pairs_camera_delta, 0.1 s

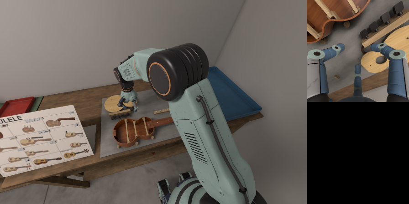R -139 25 722, 0 64 77, -61 -61 50, 68, tips 0 -42 147, 36 21 146, -36 21 147. Base. Camera 667, 0 -64 -77

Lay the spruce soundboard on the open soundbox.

position x=+0 y=-18 z=+18 rotation rx=+0.0 ry=+16.3 rz=+19.6 thumb thumb_x=+0 thumb_y=+0 thumb_z=+0 index index_x=+0 index_y=+0 index_z=+0 middle middle_x=+0 middle_y=+0 middle_z=+0 | base forward=+0 left=+0 turn_left=+0.0
